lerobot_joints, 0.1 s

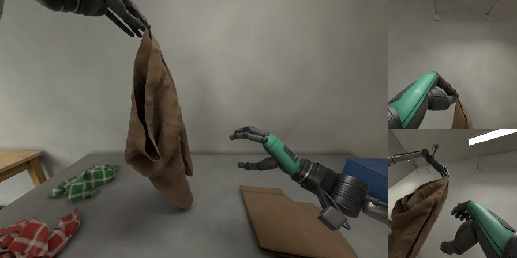R joints 36 75 -27 125 37 14 43, 515 -129 309, 60 73 -34, 22 26 94, 70, tips 15 4 124, 21 89 126, 4 89 125, -13 89 122, -27 91 108. L joints 106 39 -36 92 57 -59 49, 591 133 637, 65 -60 -46, -63 -10 -77, 0, tips 13 -45 124, 22 -49 125, 8 -52 126, -12 -47 122, -28 -49 109. Torso joints 198. Base. Head 0 8. Camera 179 0 488, 95 0 -32, 0 -100 0
{"right_j1.pos": 35.6, "right_j2.pos": 75.4, "right_j3.pos": -26.7, "right_j4.pos": 125.5, "right_j5.pos": 37.3, "right_j6.pos": 13.6, "right_j7.pos": 43.5, "right_grip.pos": 73, "right_thumb_x.pos": 15.1, "right_thumb_y.pos": 4.1, "right_thumb_z.pos": 124.3, "right_index_x.pos": 21.2, "right_index_y.pos": 89.1, "right_index_z.pos": 125.5, "right_middle_x.pos": 4.0, "right_middle_y.pos": 88.9, "right_middle_z.pos": 125.3, "right_ring_x.pos": -12.8, "right_ring_y.pos": 89.4, "right_ring_z.pos": 121.6, "right_little_x.pos": -27.3, "right_little_y.pos": 90.9, "right_little_z.pos": 108.5, "left_j1.pos": 106.4, "left_j2.pos": 38.5, "left_j3.pos": -35.5, "left_j4.pos": 91.8, "left_j5.pos": 57.3, "left_j6.pos": -59.5, "left_j7.pos": 48.9, "left_grip.pos": 0, "left_thumb_x.pos": 13.2, "left_thumb_y.pos": -45.5, "left_thumb_z.pos": 123.8, "left_index_x.pos": 22.5, "left_index_y.pos": -49.2, "left_index_z.pos": 125.4, "left_middle_x.pos": 8.1, "left_middle_y.pos": -51.7, "left_middle_z.pos": 126.2, "left_ring_x.pos": -12.3, "left_ring_y.pos": -47.1, "left_ring_z.pos": 121.9, "left_little_x.pos": -28.0, "left_little_y.pos": -48.8, "left_little_z.pos": 109.1, "t1.pos": 197.7, "forward.pos": 0.0, "left.pos": 0.0, "turn_left.pos": 0.0, "pan.pos": 0.1, "tilt.pos": 7.9}

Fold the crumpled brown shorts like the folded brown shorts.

{"right_j1.pos": 35.6, "right_j2.pos": 75.5, "right_j3.pos": -26.7, "right_j4.pos": 125.5, "right_j5.pos": 37.3, "right_j6.pos": 13.5, "right_j7.pos": 43.5, "right_grip.pos": 72, "right_thumb_x.pos": 15.2, "right_thumb_y.pos": 4.2, "right_thumb_z.pos": 124.3, "right_index_x.pos": 21.1, "right_index_y.pos": 89.3, "right_index_z.pos": 125.5, "right_middle_x.pos": 4.0, "right_middle_y.pos": 89.1, "right_middle_z.pos": 125.4, "right_ring_x.pos": -12.8, "right_ring_y.pos": 89.6, "right_ring_z.pos": 121.6, "right_little_x.pos": -27.8, "right_little_y.pos": 90.8, "right_little_z.pos": 108.9, "left_j1.pos": 106.5, "left_j2.pos": 38.5, "left_j3.pos": -35.5, "left_j4.pos": 91.9, "left_j5.pos": 57.3, "left_j6.pos": -59.6, "left_j7.pos": 49.0, "left_grip.pos": 0, "left_thumb_x.pos": 20.4, "left_thumb_y.pos": -81.5, "left_thumb_z.pos": 102.8, "left_index_x.pos": 18.0, "left_index_y.pos": -26.2, "left_index_z.pos": 113.3, "left_middle_x.pos": 5.2, "left_middle_y.pos": -39.2, "left_middle_z.pos": 119.3, "left_ring_x.pos": -12.3, "left_ring_y.pos": -47.0, "left_ring_z.pos": 121.9, "left_little_x.pos": -27.9, "left_little_y.pos": -48.8, "left_little_z.pos": 109.1, "t1.pos": 197.8, "forward.pos": 0.0, "left.pos": 0.0, "turn_left.pos": 0.0, "pan.pos": 0.1, "tilt.pos": 8.0}
